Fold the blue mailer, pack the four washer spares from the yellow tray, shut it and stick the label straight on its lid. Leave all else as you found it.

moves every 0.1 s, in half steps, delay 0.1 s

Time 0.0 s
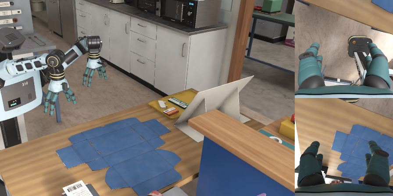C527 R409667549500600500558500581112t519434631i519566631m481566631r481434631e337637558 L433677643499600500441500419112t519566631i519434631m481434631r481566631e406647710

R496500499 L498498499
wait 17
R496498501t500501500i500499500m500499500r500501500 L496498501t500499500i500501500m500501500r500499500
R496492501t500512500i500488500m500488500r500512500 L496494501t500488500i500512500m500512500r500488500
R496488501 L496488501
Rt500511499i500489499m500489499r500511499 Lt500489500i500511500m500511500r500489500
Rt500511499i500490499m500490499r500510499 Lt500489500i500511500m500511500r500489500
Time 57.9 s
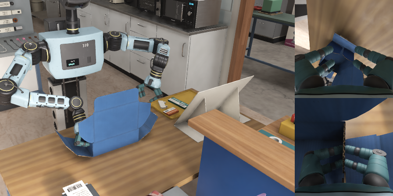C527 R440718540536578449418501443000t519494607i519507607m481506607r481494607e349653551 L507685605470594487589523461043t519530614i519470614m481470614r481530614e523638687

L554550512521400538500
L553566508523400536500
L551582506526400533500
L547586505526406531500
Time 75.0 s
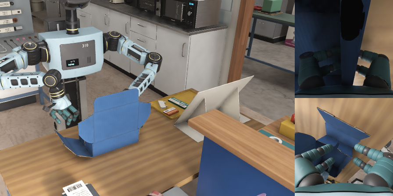C527 R415687546523597497421520558044t519470614i519530614m481530614r481470614e326639555 L485725582501600500583499556007t519513609i519490609m481489608r481513608e513650650

R462488468553594500500
R463492466550596502500
R464496463548596505500
R466502461547596507500
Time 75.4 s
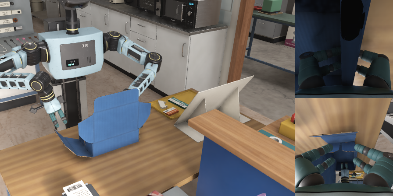C527 R409685541526596513461498592044t519470614i519530614m481530614r481470614e321638558 L485725582501600500583499556007t519513609i519490609m481489608r481513608e513650650

R467512458547596509500
R467522457547596509500
R469540456548596511500
R470560454546596512500
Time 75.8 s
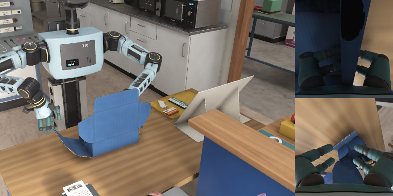C527 R403686535532592522511473596044t519470614i519530614m481530614r481470614e319638560 L485725582501600500583499556007t519513609i519490609m481489608r481513608e513650650

R472580453546596514500
R472596451546596514500
R476586460538578512500
R484558475523552509500e507508496
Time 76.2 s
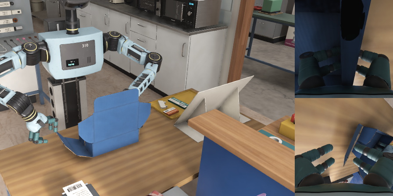C527 R399697528539588528557453568044t519470614i519530614m481530614r481470614e318641560 L485725582501600500583499556007t519513609i519490609m481489608r481513608e513650650

hold
R497510497
hold
hold
